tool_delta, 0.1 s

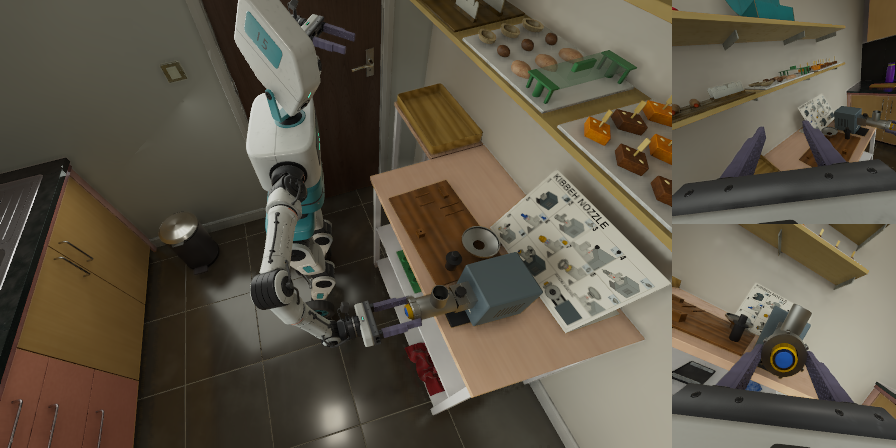R 137 968 334, 97 -3 22, 20 -33 -92, 79. L -16 552 1138, 89 17 -42, -43 6 -90, 69. Base. Camera 1075, -8 82 57, 100 10 0

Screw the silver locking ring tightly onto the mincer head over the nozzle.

R500499505500500499516 L500499501500500500500 B500500500
